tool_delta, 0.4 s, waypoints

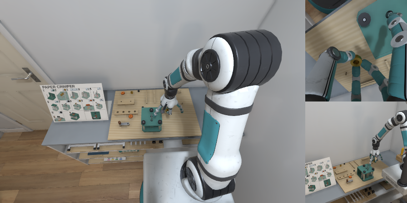R 99 709 453, 1 100 0, -16 0 99, 19, tips 0 -17 145, 89 -29 145, 10 14 146, -10 14 146, -90 -29 145. Base. Camera 905, 0 81 59, 100 0 0

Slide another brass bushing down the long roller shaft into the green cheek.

R600478478500501512485t500513493i501500500m493490494r507491494l499500500 B500500500
